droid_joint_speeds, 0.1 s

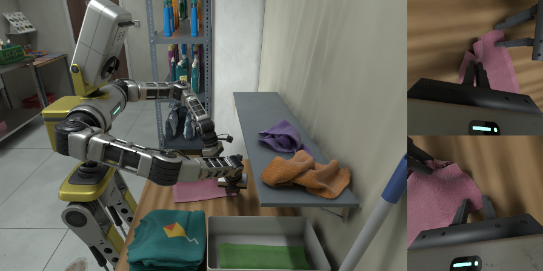R joints 79 17 -105 60 -67 49 -51, 552 -24 848, 6 46 -88, 99 -12 0, 31. L joints 83 30 -103 95 -108 58 47, 497 64 888, 26 -21 -94, -42 -90 9, 7. Torso joints 443. Base. Camera 462 -931 1559, -3 89 -45, 100 3 -1

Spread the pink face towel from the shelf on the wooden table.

[-0.03, -0.01, 0.03, -0.07, 0.03, 0.03, -0.07, 0.74, 0.00, 0.00, 0.00, 0.00, 0.00, 0.00, 0.00, 0.94, 0.000, 0.000, 0.000, 0.00]
